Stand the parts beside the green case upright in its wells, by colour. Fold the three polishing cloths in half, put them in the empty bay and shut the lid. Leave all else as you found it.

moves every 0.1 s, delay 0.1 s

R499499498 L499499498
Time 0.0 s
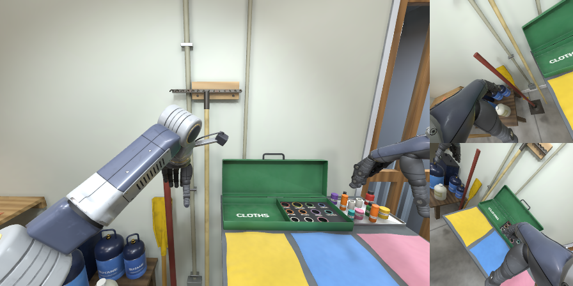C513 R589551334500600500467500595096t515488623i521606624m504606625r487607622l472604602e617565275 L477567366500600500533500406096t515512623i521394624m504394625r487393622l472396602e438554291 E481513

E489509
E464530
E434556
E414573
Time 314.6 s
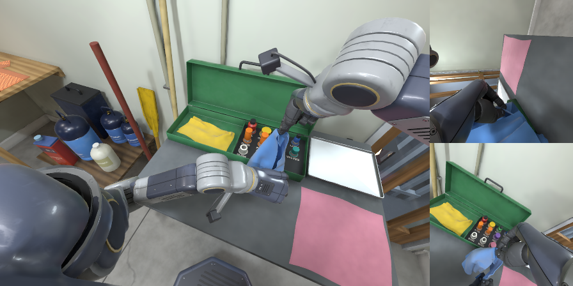C550 R541577321484599501542506590000t515545623i516560624m506544565r490542558l478541553e607547270 L541618306536571560414500552000t507459624i517450625m507456564r490457557l478458552e438622299 E522550

R497501501497506500500e493493505 L491496493496498503500
R496501501497507500500e493490504 L491496493496498503500
R497501501497507501500e493489503 L491495493496499503500
R497501501497507501500e494489502 L491494494496499503500
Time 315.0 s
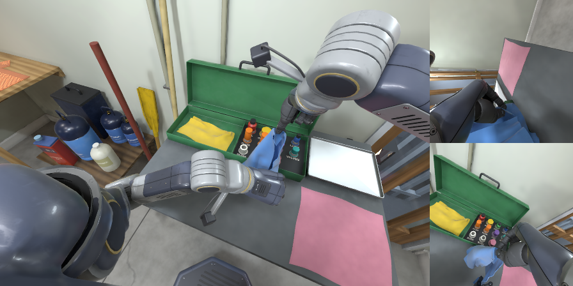C550 R539578322484599498551510585000t515545623i516560624m506544565r490542558l478541553e604543272 L536617303532576556413499550000t507459624i517450625m507456564r490457557l478458552e439621301 E522550

R497501501497507500500 L492493495496498503500
R497501501497507500500e492494505 L492493495496498503500
R496501501497506501500 L492494495496499503500
R497501501497507501500 L492494495496499504500
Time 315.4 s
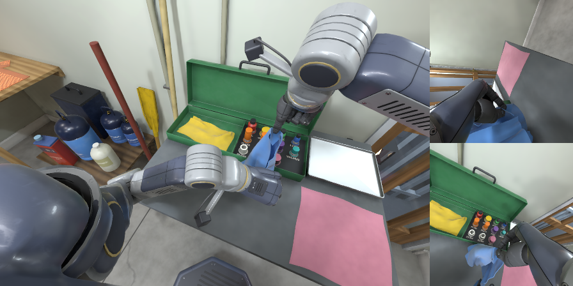C550 R538578323483598495560515579000t515545623i516560624m506544565r490542558l478541553e601540274 L533614301527581552412499548000t508459624i517450625m507456564r490457557l478458552e440619305 E522550

R497501501498507500500 L492493495496499504500
R496500501498507500500 L492492495496499503500
R496501501497507501500 L492493496496498503500
R496501501497506501500 L491493496496498504500
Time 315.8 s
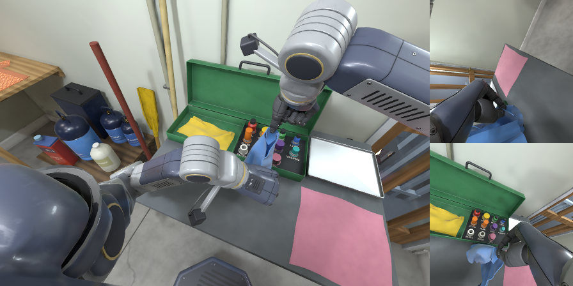C550 R536579324481598493568518571000t515545623i516560624m506544565r490542558l478541553e597540276 L529611299522586547411497546000t508459624i517450625m507456564r490457557l478458552e443615309 E522550

R495501501498506501500 L492493495496499504500
R495501501498507502500 L492492496496499503500
R495502502498507502500e492499505 L492492496496499503500
R495502502498507501500e493495503 L492492496497498504500
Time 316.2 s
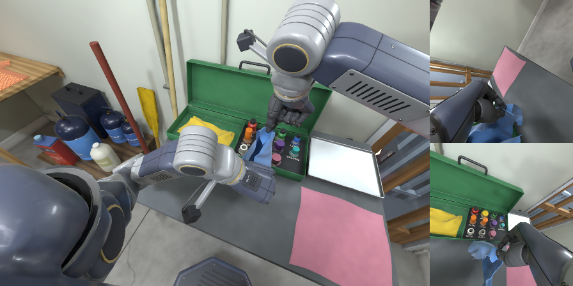C550 R534580325478597491574523563000t515545623i516560624m506544565r490542558l478541553e594540279 L525608298516589542411495545000t508459624i517450625m507456564r490457557l478458552e444612313 E522550

R494501502498507502500e492494503 L491491497497498504500
R494501502498507502500e493494502 L491491497496499503500e501487509
R494502502498507502500e493495502 L492491497496499503500e498485511
R493501502499506502500e493498504 L492491497496498504500e498484512
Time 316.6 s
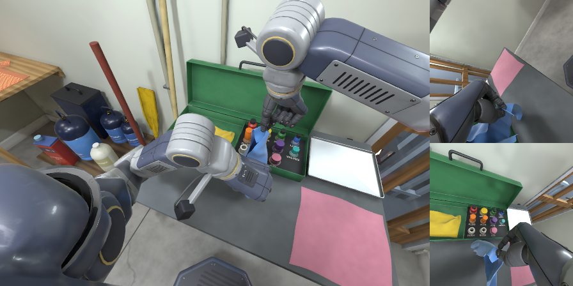C550 R532581326474596491580527553000t515545623i516560624m506544565r490542558l478541553e590537280 L521605296511592537410493543000t508459624i517450625m507456564r490457557l478458552e445606318 E522550

R493501502499507502500e493501505 L491490497496498504500e497482512
R494502502498507502500 L491490497496499504500e493480512
R494502502498507502500 L491489498497499503500e490477512
R493501502498507502500 L491489498497499503500e488475512
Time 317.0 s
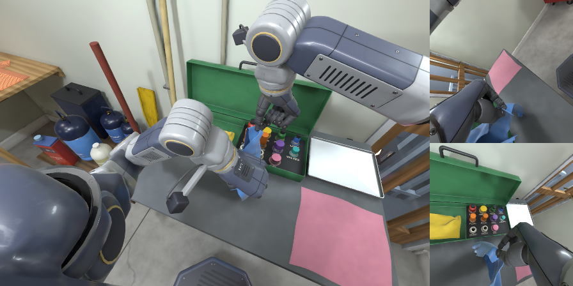C550 R529582328470595491584530544000t515545623i516560624m506544565r490542558l478541553e587538282 L517601295505595532410491542000t508459624i517450625m507456564r490457557l478458552e443597323 E522550

R493501502498507502500 L491489498496499504500e487474510
R494502502499507502500 L491488498496498504500e486474509
R494502501499506503500 L491488498496498503500e487476506
R494502501498506503500 L491488498496499503500e493484503
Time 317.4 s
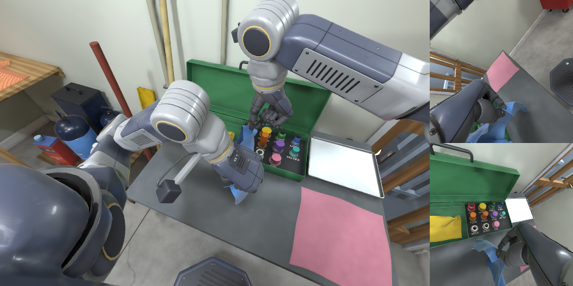C550 R526583329466594492588534534000t515545623i516560624m506544565r490542558l478541553e584539284 L512596295499596526409488540000t508459624i517450625m507456564r490457557l478458552e437586327 E522550

R494501502498507502500 L491488498497499503500e496486502
R494502502498507502500e492499503 L491488499497498504500e492483503
R494502502498507502500e493497502 L491488499496498504500e488480502
R494501502499507502500e493496501 L491488498496499503500e489483500
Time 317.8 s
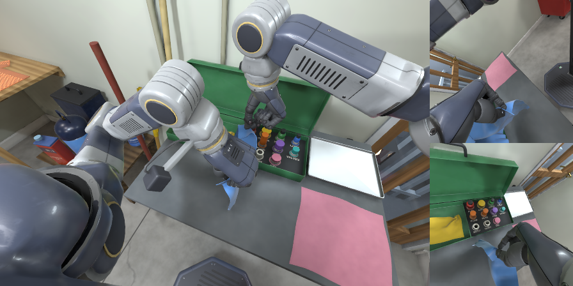C550 R522584331462592493589539523000t515545623i516560624m506544565r490542558l478541553e580539285 L508590294493598521409485539000t508459624i517450625m507456564r490457557l478458552e434578328 E522550

R494501501499506502500e493497501 L491489498497499503500e489484499
R495501501499505502500e494499502 L493490498497499503500e490483499
R497500501499505502500 L495492498498499503500e492487500
R498500500 L497495498499499502500e497493500
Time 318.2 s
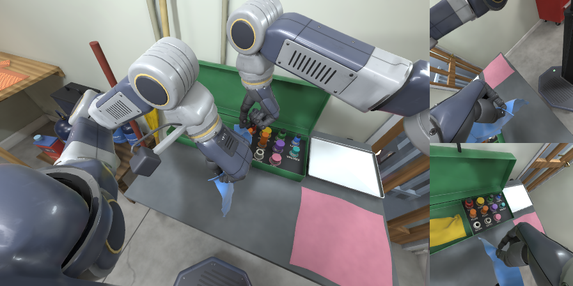C550 R520584332459591494590541514000t515545623i516560624m506544565r490542558l478541553e578538286 L504586294489598516409484538000t508459625i517450625m507456564r490457557l478458552e430571328 E522550

L499497499499499501500e498499500
R500500498500501500500 Le498501500
hold
hold
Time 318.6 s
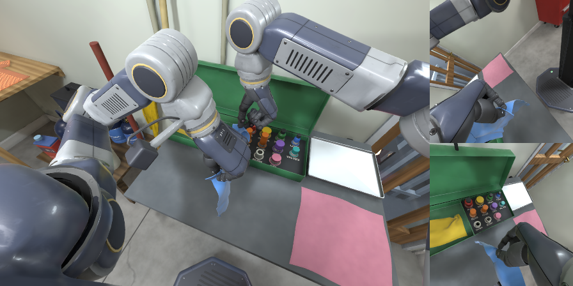C550 R519585332458591495590542512000t515545623i516560624m506544565r490542558l478541553e578538286 L503585294488598515409483538000t508459625i517450625m507456564r490457557l478458552e429570328 E522550

hold
hold
L500499498
hold
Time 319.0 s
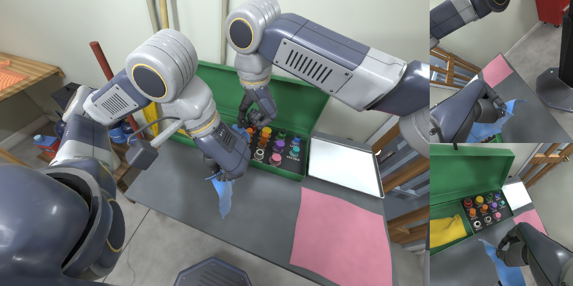C550 R519585332458591495590542512000t515545623i516560624m506544565r490542558l478541553e578538286 L503585294488598515409483538000t508459625i517450625m507456564r490457557l478458552e429570328 E522550

hold
hold
hold
hold
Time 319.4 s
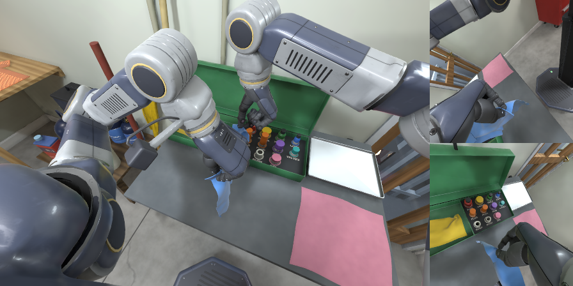C550 R519585332458591495590542512000t515545623i516560624m506544565r490542558l478541553e578538286 L503585294488598515409483538000t508459625i517450625m507456564r490457557l478458552e429570328 E522550

L501500498
L502500498
hold
hold
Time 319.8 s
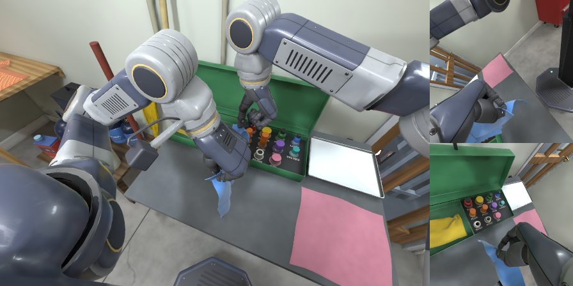C550 R519585332458591495590542512000t515545623i516560624m506544565r490542558l478541553e578538286 L503585294488598515409483538000t508459625i517450625m507456564r490457557l478458552e429570328 E522550

hold
hold
hold
hold
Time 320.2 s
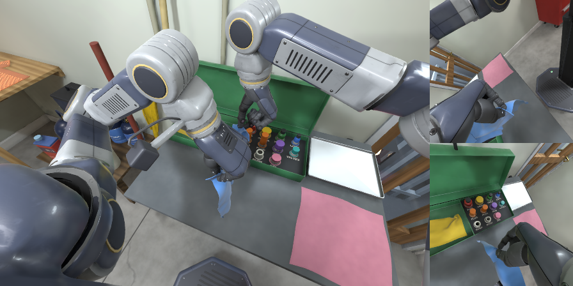C550 R519585332458591495590542512000t515545623i516560624m506544565r490542558l478541553e578538286 L503585294488598515409483538000t508459625i517450625m507456564r490457557l478458552e429570328 E522550

hold
hold
hold
hold
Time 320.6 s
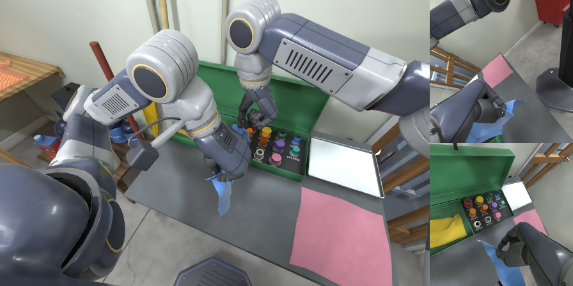C550 R519585332458591495590542512000t515545623i516560624m506544565r490542558l478541553e578538286 L503585294488598515409483538000t508459625i517450625m507456564r490457557l478458552e429570328 E522550

hold
hold
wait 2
R499499500 L499499499
R497499500 L496499500
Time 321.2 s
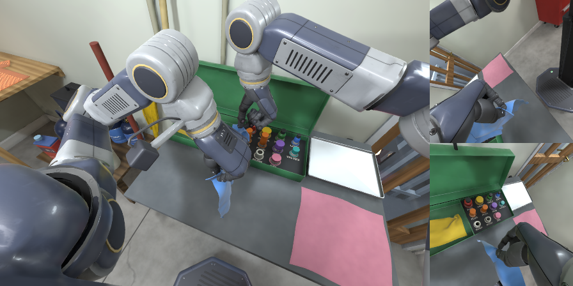C550 R519585332458591495590542512000t515545623i516560624m506544565r490542558l478541553e577538286 L503585294488598515409483538000t508459625i517450625m507456564r490457557l478458552e429570328 E522550

R493500501 L492500501
R489500503 L489500502
R485499505 L485499504e479501490
R482500506 L482499504e472497486
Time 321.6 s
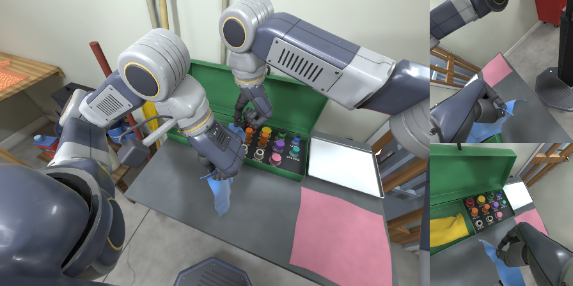C550 R515585334458591495590542512000t515545623i516560624m506544565r490542558l478541553e572539288 L499585295488598515409483538000t508459625i517450625m507456564r490457557l478458552e423571325 E522550

R484502505 L483502503e476502486
R488505504 L486505502e484508488
R493509502 L492508500500501502500
R498512500 L498512498501500503500
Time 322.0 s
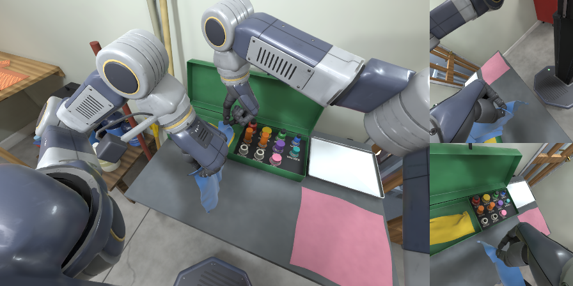C550 R509586337458591495590542512000t515545623i516560624m506544565r490542558l478541553e567540290 L492586297487598515409483538000t508459625i517450625m507456564r490457557l478458552e416573320 E522550

R504515498 L503516496
R507517496 L506517494501500502500
R509517494500501500500 L509517493501500502500
R511516494500502500500e512506499 L511516493501500502500
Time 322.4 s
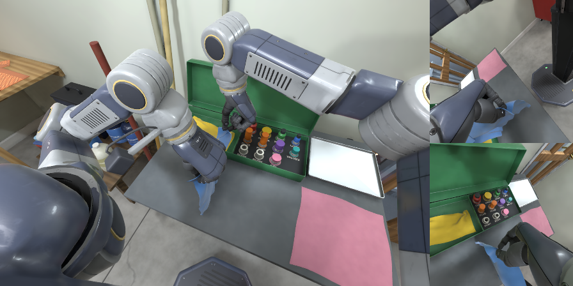C550 R510594336458591495590542512000t515545623i516560624m506544565r490542558l478541553e570544290 L493594296484597516410479538000t508459625i517450625m507456564r490457557l478458552e417576321 E522550

R513515493500503500500e513504498 L513514493501500502500
R515514492500504500500 L515513492
R517513492500504500500 L516513492501500501500
R517512492500504500500 L516513492501500501500
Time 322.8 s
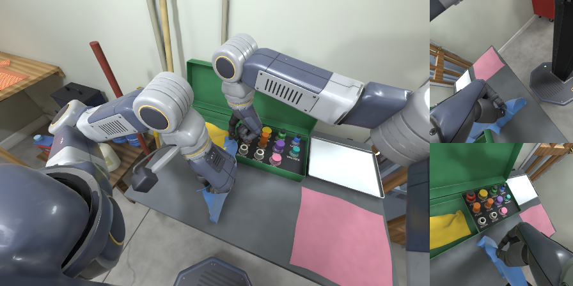C550 R516601334458591497590542507000t515545623i516560624m506544565r490542558l478541553e577547289 L499600293481597517410476537000t508459624i517450625m507456564r490457557l478458552e424576324 E522550

R516511492500504500500 L516512492
R516512492500504500500 L516512492501500501500
R516512492500504500500 L517512492
R516512492500504500500e515504494 L517512492501500501500e519498508
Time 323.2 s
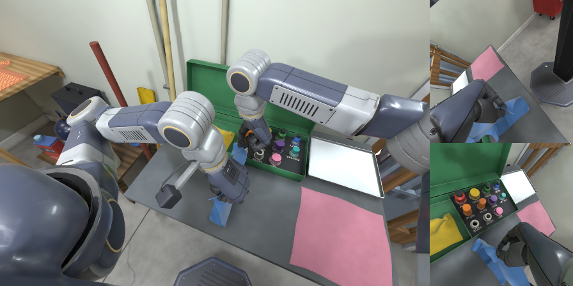C550 R523606331458591500591542501000t515545623i516560624m506544565r490542558l478541553e584550287 L506606290479596518411474537000t508459624i517450625m507456564r490457557l478458552e433576328 E522550

R516512492500504500500e515503494 L516512492e519500506
R516512492e515505493 L516512492501500501500e523509504
R516513492500502500500e515506493 L516512491
R516513492 L516513492
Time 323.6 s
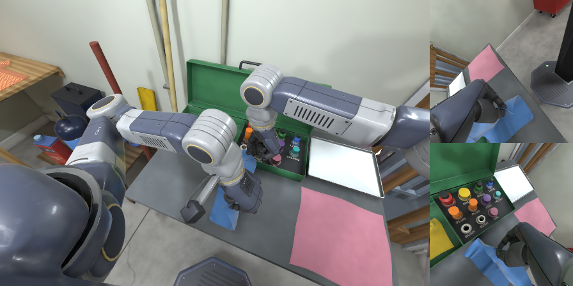C550 R530612328458591502591542497000t515545623i516560624m506544565r490542558l478541553e591552284 L513612287477596519411472537000t508459624i517450625m507456564r490457557l478458552e443578330 E522550

R516513492 L516513493501500501500
R515513492 L515513492
R515512493 L515513492501500501500
R515512493 L515513492
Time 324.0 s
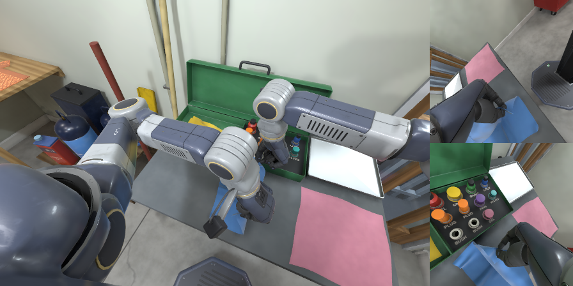C550 R537618325458591502590542496000t515545623i516560624m506544565r490542558l478541553e597555280 L520618284476595520412470537000t508459624i517450625m507456564r490457557l478458552e452580331 E522550

R515513492 L516513493500500501500
R515513492 L515513493
R515513493e510504492 L515513492501500501500
R515513493e511503491 L515513492
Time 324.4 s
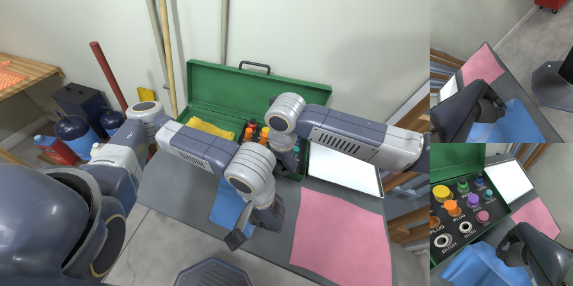C550 R543624322458591502590542496000t515545623i516560624m506544565r490542558l478541553e602558276 L527624282474594520412468536000t508459624i517450625m507456564r490457557l478458552e461582331 E522550

R515513493e512505490 L514513493501500501500
R514514493e510507491 L514514493
R514515493e508507492 L514514493501500501500
R514514493 L514514493
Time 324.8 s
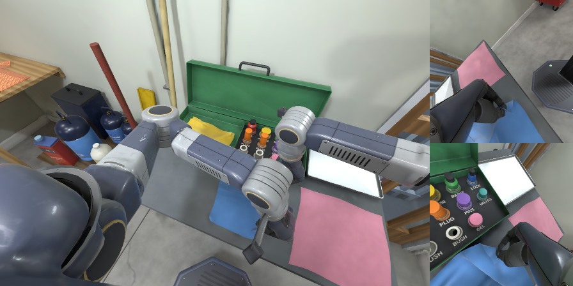C550 R550631319458591502590542496000t515545623i516560624m506544565r490542558l478541553e607560272 L533631279472594521413466536000t508459624i517450625m507456564r490457557l478458552e469584329 E522550

R513514494 L514514494501500501500e515502496
R512514494 L513514493
R511512494 L511512494500500501500
R509509495 L508510495500500501500
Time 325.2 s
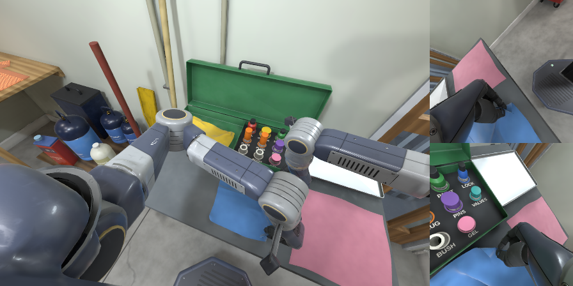C550 R556637317458591502590543496000t515545623i516560624m506544565r490542558l478541553e611563268 L539637276470593522414464536000t508459624i517450625m507456564r490457557l478458552e476586327 E522550

R505506497 L505506497
R502503498 L502503498
hold
R500500499
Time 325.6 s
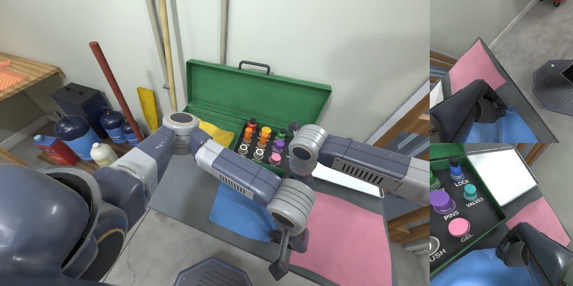C550 R558640316458591502590543496000t515545623i516560624m506544565r490542558l478541553e612564266 L542640275469593522414463536000t508459624i517450625m507456564r490457557l478458552e478587326 E522550

hold
hold
L500500499
hold
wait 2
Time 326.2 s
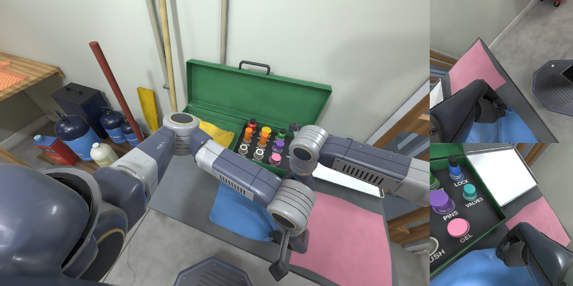C550 R559640316458591502590542496000t515545623i516560624m506544565r490542558l478541553e612564266 L542640275469593522414463536000t508459624i517450625m507456564r490457557l478458552e478587326 E522550

hold
L499499500
R498499500 L498499500
hold
L498500500
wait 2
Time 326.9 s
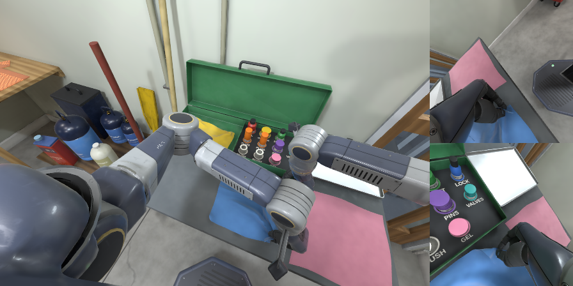C550 R558640316458591502591542496000t515545623i516560624m506544565r490542558l478541553e611564266 L541640276469593522414463536000t508459624i517450625m507456564r490457557l478458552e477587326 E522550

hold
L500500499501500501500
L500500498
R500500499500500501500
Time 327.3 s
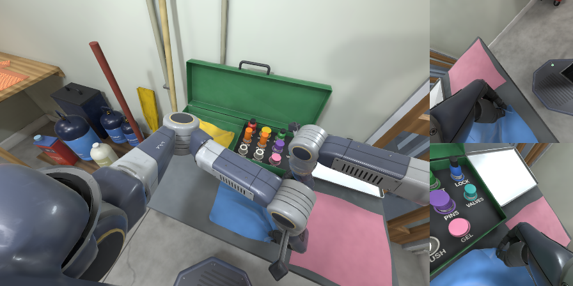C550 R558640316458591502590542496000t515545623i516560624m506544565r490542558l478541553e611564266 L542640275468592523415462535000t508459624i517450625m507456564r490457557l478458552e479587326 E522550

L500500498501500501500
R500501499500500502500 L500500497501500502500
R501501499500500502500 L501501496501500503500
R501501499500500502500 L502501496501500503500
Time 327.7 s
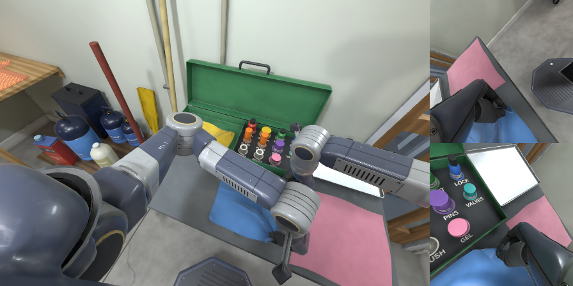C550 R559640316455589502589545496000t515545623i516560624m506544565r490542558l478541553e613565265 L542640274466591524416459535000t508459624i517450625m507456564r490457557l478458552e481586325 E522550

R501501499500500502500 L501501496501500503500
R501501499500500502500 L500501496501500503500
R500500500500500502500 L501501496501500502500
R500500500500500502500 L502501496501500502500
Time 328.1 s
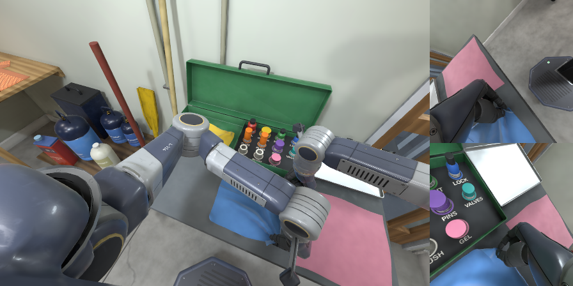C550 R559641316452588502588548496000t515545623i516560624m506544565r490542558l478541553e614566263 L543641273462589525418455534000t508459624i517450625m507456564r490457557l478458552e485586324 E522550

R501501499500500502500 L501501496502500503500
R501501499500500502500 L501501496502500503500
R501501499501500502500 L501501496501500502500
R500501499501500502500 L501500496501500502500
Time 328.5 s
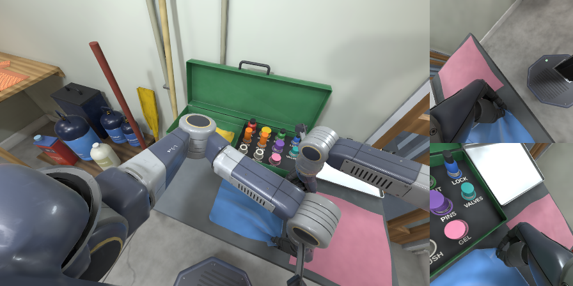C550 R560641316449586502586551496000t515545623i516560624m506544565r490542558l478541553e615567262 L543641272458587527420451533000t508459624i517450625m507456564r490457557l478458552e489585322 E522550

R500500499500500502500 L500500497501500503500
R500500500 L500501497
R500500500500500501500 L501501497501500501500
R500500499 L500500498501500501500
